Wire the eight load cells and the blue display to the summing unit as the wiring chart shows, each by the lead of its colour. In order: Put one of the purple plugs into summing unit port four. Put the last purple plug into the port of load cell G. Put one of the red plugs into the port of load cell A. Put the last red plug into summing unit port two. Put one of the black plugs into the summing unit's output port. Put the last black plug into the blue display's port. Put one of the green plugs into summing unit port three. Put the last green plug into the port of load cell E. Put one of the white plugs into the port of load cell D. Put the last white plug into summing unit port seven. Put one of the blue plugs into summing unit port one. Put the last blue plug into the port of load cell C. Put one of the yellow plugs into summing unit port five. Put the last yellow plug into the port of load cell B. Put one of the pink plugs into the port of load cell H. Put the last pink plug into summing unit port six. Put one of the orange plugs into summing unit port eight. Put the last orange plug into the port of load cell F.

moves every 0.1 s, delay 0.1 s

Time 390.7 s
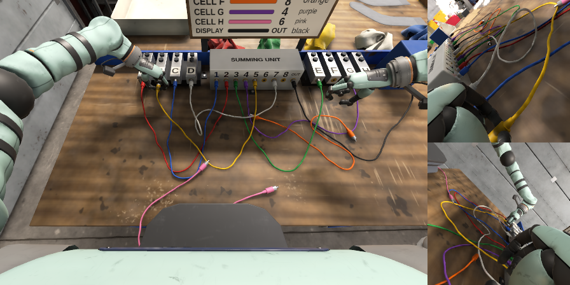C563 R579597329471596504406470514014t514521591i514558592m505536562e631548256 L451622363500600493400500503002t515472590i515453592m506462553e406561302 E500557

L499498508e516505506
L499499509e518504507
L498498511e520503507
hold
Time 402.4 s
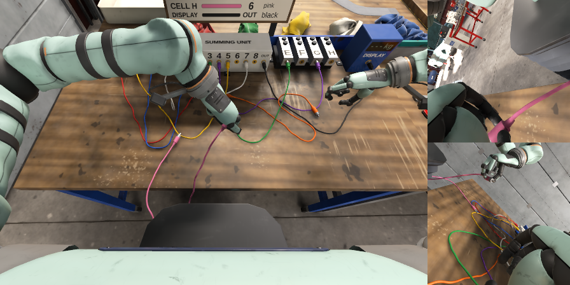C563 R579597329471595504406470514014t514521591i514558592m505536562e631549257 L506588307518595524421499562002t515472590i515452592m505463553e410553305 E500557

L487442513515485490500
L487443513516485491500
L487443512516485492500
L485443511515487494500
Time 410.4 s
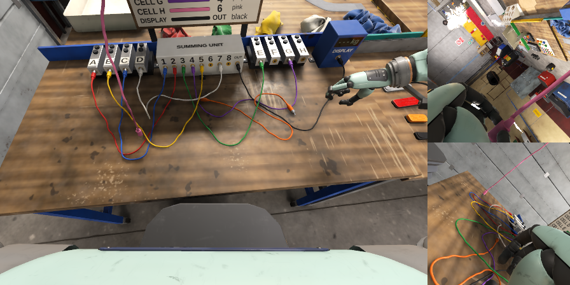C563 R580596329471596504405471514014t514521591i514558592m505536562e633549258 L464437327500512599400500500002t515472590i516452592m505463553e408490280 E500557

B524446428
L499497494t502482490i504519484 B524446427
B523448429
B522451434
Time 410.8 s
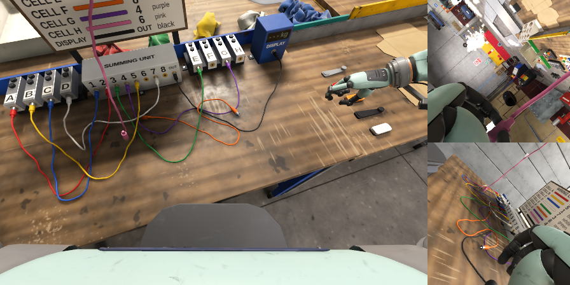C563 R579597329471596504406470514014t514521591i514558592m505536562e631549256 L464436326500512599400500500002t515472590i516452592m505463553e405490278 E500557

B520457442
B516465452
B512474464
B508483477
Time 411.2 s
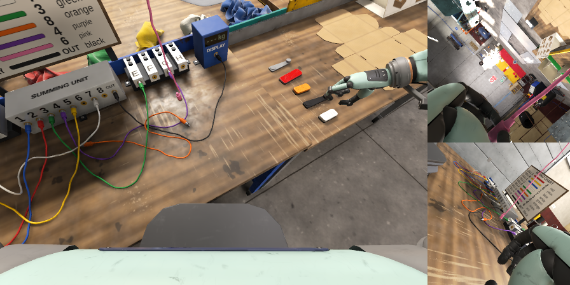C563 R578597328470595504406470514014t514521591i514558592m505536562e629548256 L464436326500513599400499500002t515472590i516452592m505463553e403490277 E500557

hold
hold
hold
hold
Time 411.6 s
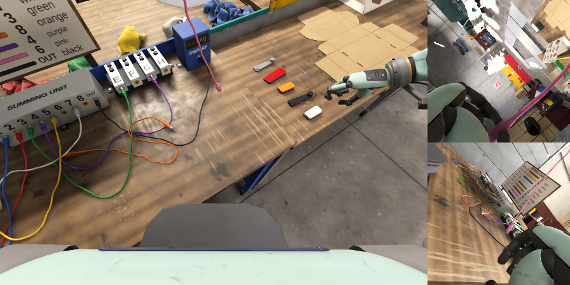C563 R578597329471595504406470514014t514521591i514558592m505536562e630548257 L463436326500512599400500500002t515472590i516452592m505463553e403491278 E500557

L504499501500500500500
hold
hold
hold
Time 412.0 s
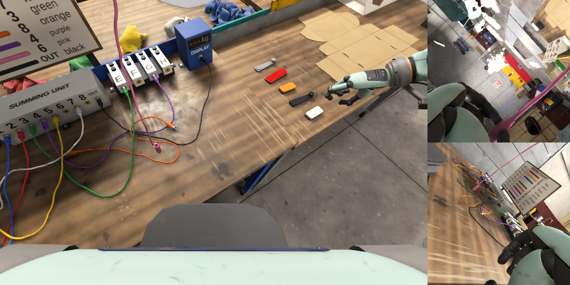C563 R579597329471595504406470514014t514521591i514558592m505536562e631549257 L464436326500512599400500500002t515472590i516452592m505463553e405490279 E500557

hold
hold
hold
hold
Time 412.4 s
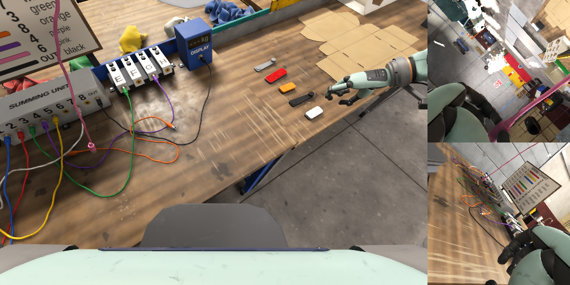C563 R579597329471596504406470514014t514521591i514558592m505536562e631549257 L464436326500512599400500500002t515472590i516452592m505463553e405490279 E500557

hold
hold
L494499494500499500500
L489499489
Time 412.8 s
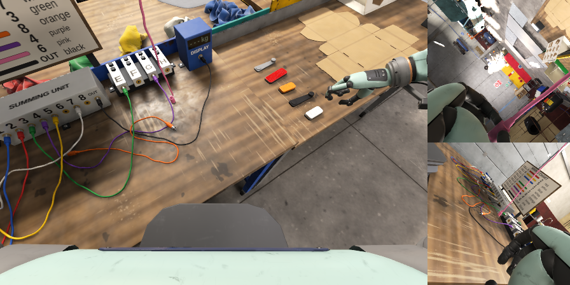C563 R579597329471595504406470514014t514521591i514558592m505536562e631549257 L464436326500512599400500500002t515472590i516452592m505463553e405490279 E500557

L484498484500498500500
L481498481500497500500
L480499480500497500500
L480499480500497500500
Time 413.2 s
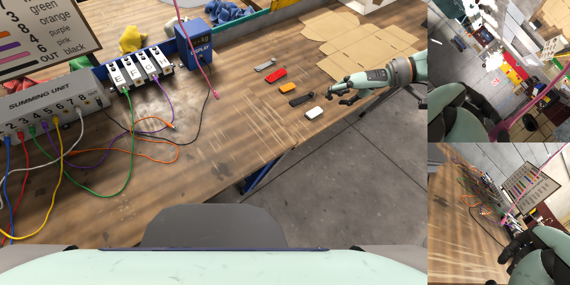C563 R579597329471596504406470514014t514521591i514558592m505536562e631549257 L458436321497512599400500497002t515472590i516452592m505463553e401491275 E500557

L478498479500496500500
L476498477500496500500
L473499473500496500500
L470499470500495500500
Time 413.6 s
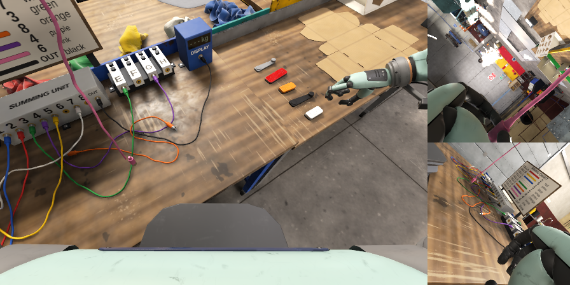C563 R579597329471596504406470514014t514521591i514558592m505536562e631549257 L449436312492512599400500492002t515472590i516452592m505463553e395491269 E500557

L469499470499495500500
L471499472499496500500
L476499476500496500500
L480500481500496500500
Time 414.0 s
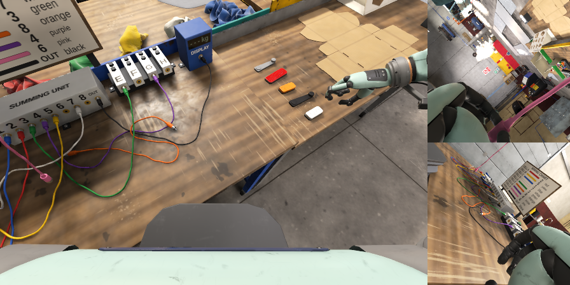C563 R579597329471596504406470514014t514521591i514558592m505536562e631549257 L436436300485512598401500485002t515472590i516452592m505463553e389493261 E500557

L486508490500497500500
L492516498500497500500
L498521506499497500500
L504523512498497500500
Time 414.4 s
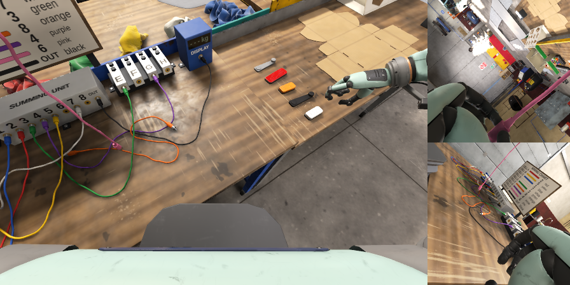C563 R579597329471596504406470514014t514521591i514558592m505536562e631549258 L429440295480511597402500480002t515472590i516452592m505463553e384496257 E500557

L516523521497498499500
L527521529497498499500
L535519535496498499500
L540519538495499499500
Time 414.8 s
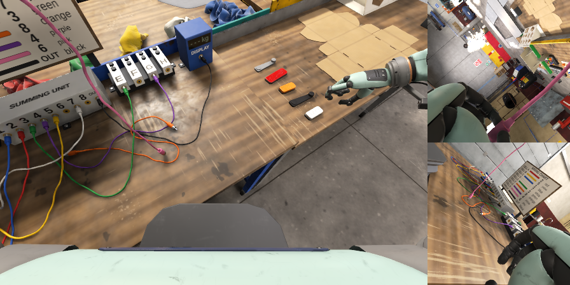C563 R579597329471596504406471514014t514521591i514558592m505536562e631549258 L436451305476514596403500476002t515472590i516452592m505463553e382500259 E500557

L540521539495499499500
L537525538495499498500
L534528536495499498500
L531532535494498498500
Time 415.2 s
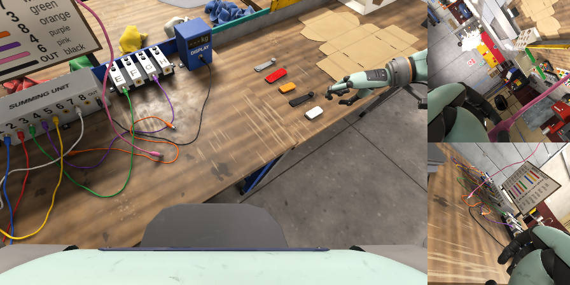C563 R579597329471596504406470514014t514521591i514558592m505536562e631549257 L453461322474523594404500473002t515472590i516452592m505463553e389498271 E500557

L529536534494498498500
L527539533493498498500
L524543530492498497500
L521547525490498496500
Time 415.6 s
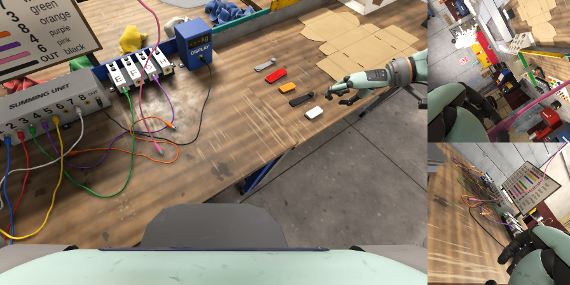C563 R579597329471596504406470514014t514521591i514558592m505536562e631549257 L466478338472533590405500470002t515472590i516452592m505463553e397501282 E500557

L517550520488497496500
L513552516487497495500
L510554512486497495500
L507556509485496495500e502516511
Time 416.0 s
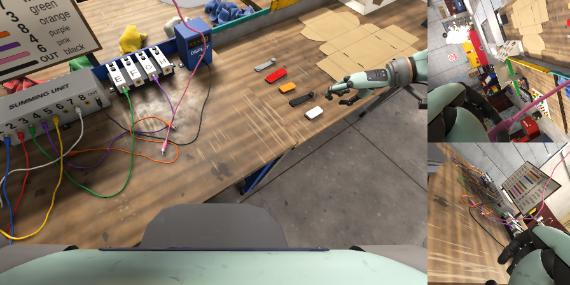C563 R579597329471596504406470514014t514521591i514558592m505536562e631549257 L475501348470550582406500466002t515472590i516452592m505463553e401507290 E500557

L505556508485496494500e500516509
L504556507486497493500e499523511
L503557506486497494500e497527511
L501558506486497494500e499526510
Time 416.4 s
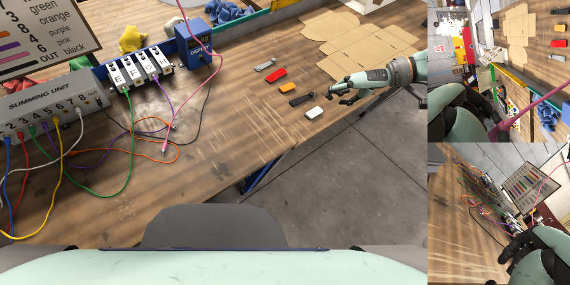C563 R579597329471596504406470514014t514521591i514558592m505536562e631549257 L478527352471569567408500460002t515472590i516452592m505463553e401515295 E500557

L499558505487496494500
L497557504488496494500
L496557504487497493500
L496557505487497493500
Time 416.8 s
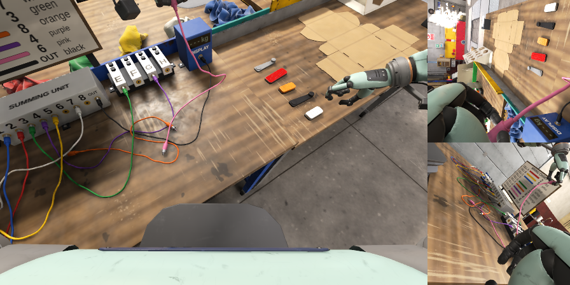C563 R579597329471596504406470514014t514521591i514558592m505536562e631549257 L478554354475583550411500455002t515472590i516452592m505463553e400527298 E500557

L494556507487497493500
L492555508487498492500
L489553510487498492500
L487551511487498492500
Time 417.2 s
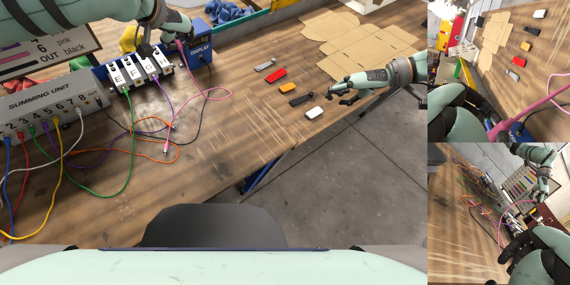C563 R579597329471596504406470514014t514521591i514558592m505536562e631549257 L477579357483594531413500451002t515472590i516452592m505463553e398541299 E500557

L487549512487498492500
L486548513487498492500t503482491
L485547514488498493500
L485545514490498494500
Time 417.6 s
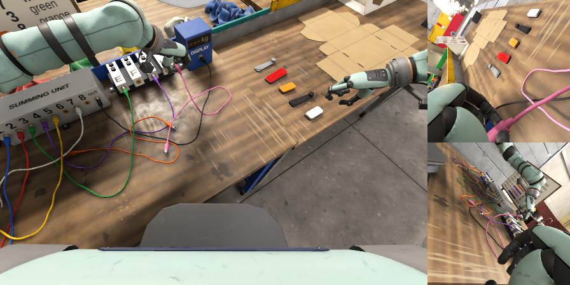C563 R579597329471596504406470514014t514521591i514558592m505536562e631549257 L472602362494599510414500449002t514472590i516452592m505463553e398555299 E500557

L488535513495499496500
L490523512499500498500
L494511506
L498502501
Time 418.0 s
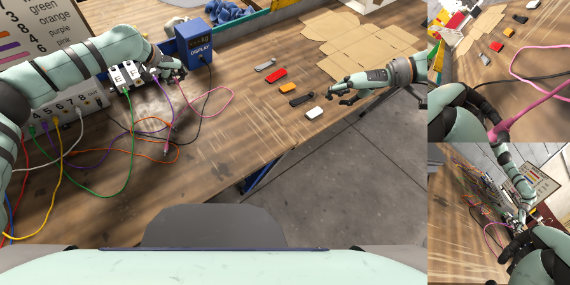C563 R579597329471596504406470514014t514521591i514558592m505536562e631549257 L466619368500600500415500448002t515472590i516452592m505463553e403565299 E500557

hold
hold
hold
hold
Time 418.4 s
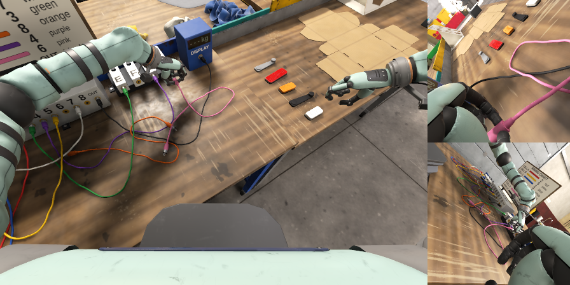C563 R579597329471596504406470514014t514521591i514558592m505536562e631549257 L466620369500600501415500448002t515472590i516452592m505463553e403566299 E500557

hold
L499497499
hold
L500498499
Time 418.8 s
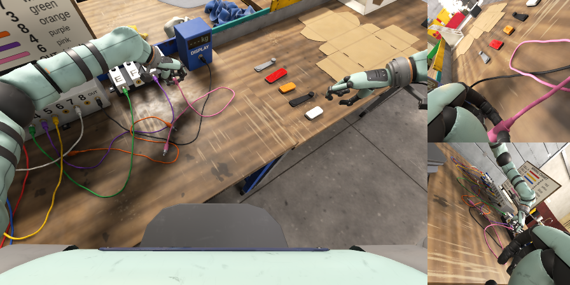C563 R579597329471596504406470514014t514521591i514558592m505536562e631549257 L466619369500600501415500448002t515472590i516452592m505463553e403565299 E500557

hold
hold
L494502508497499498500
L488505516494499497500
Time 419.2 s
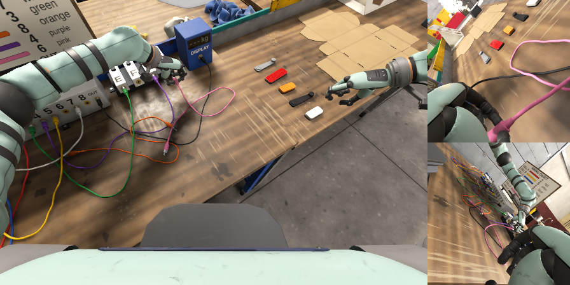C563 R579597329471596504406470514014t514521591i514558592m505536562e631549257 L466619369500600501415500448002t515472590i516452592m505463553e403565299 E500557

L488505518495499497500
L489503516497499498500
L491501512
L493499509500500500500
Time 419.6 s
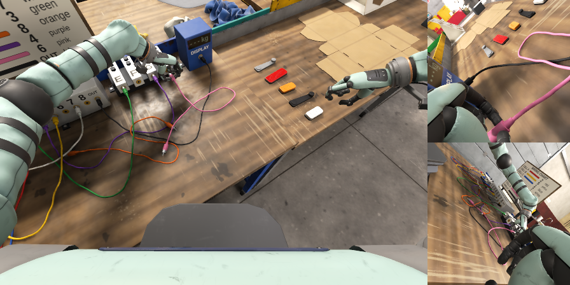C563 R579597329471596504406470514014t514521591i514558592m505536562e631549257 L462622376504600493416500446002t515472590i516452592m505463553e410568302 E500557

L494498507
L495498506
L493498508
L491498509
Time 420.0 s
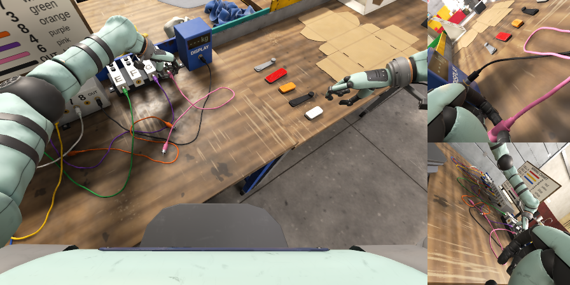C563 R579597329471595504406470514014t514521591i514558592m505536562e631549257 L460622380505600493415500447002t515472590i516452592m505463553e415568304 E500557

hold
hold
hold
hold
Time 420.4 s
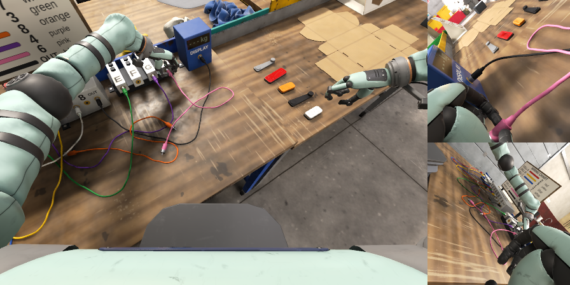C563 R579597329471595504406470514014t514521591i514558592m505536562e630549258 L458622382504600493415500447002t517472590i516452592m505463553e417567306 E500557

hold
hold
hold
hold
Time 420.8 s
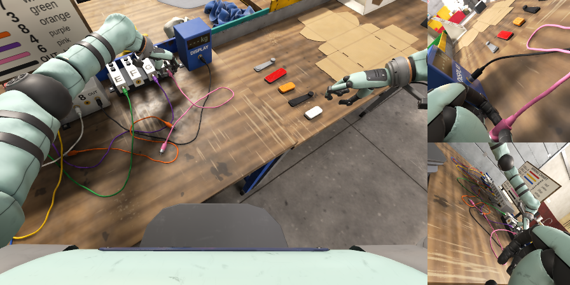C563 R579597329471595504406470514014t514521591i514558592m505536562e630549258 L458622382504600493415500447002t517472590i516452592m505463553e417567306 E500557

hold
hold
hold
hold
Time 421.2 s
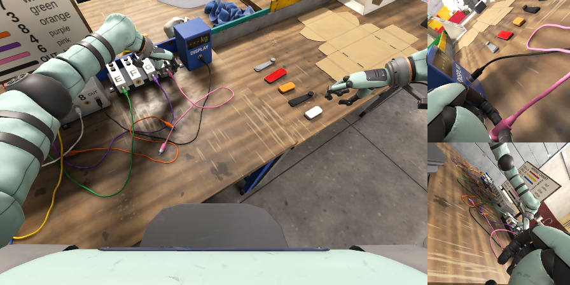C563 R579597329471595504406470514014t514521591i514558592m505536562e630549258 L458622382504600493415500447002t517472590i516452592m505463553e417567306 E500557

hold
L497499499
L499499496
L499499496
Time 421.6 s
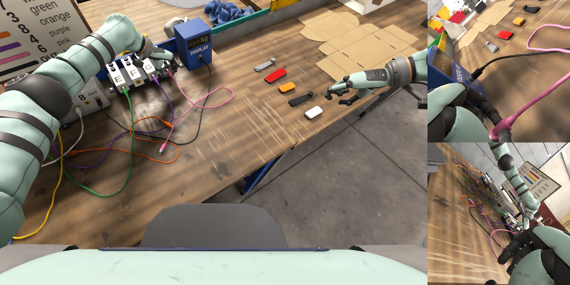C563 R579597329471595504406470514014t514521591i514558592m505536562e630549258 L458622382504600493415500447002t517472590i516452592m505463553e417567305 E500557

hold
hold
hold
Lt500487493i503516488
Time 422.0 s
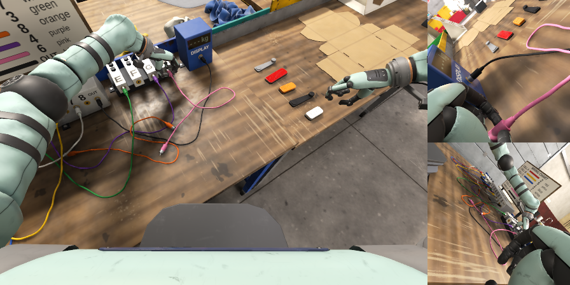C563 R579597329471596504406470514014t514521591i514558592m505536562e631549257 L459622381504600493415500447002t516471590i516452592m505463553e416567304 E500557

Lt500495498i501506497
Lt500501500i500499500
Lt501501500
Lt501502500i500498500
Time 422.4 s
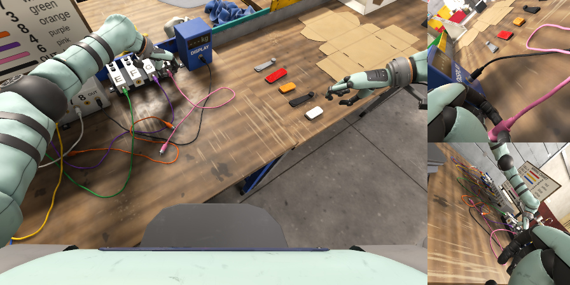C563 R579597329471596504406470514014t514521591i514558592m505536562e631549257 L459622381504600493416500446004t515473590i515450592m505463553e416567304 E500557

Lt501502500i500498499
Lt500504501i500497500
Lt499503500i499497500
Lt499501500i499497500m500500501
Lm500501504
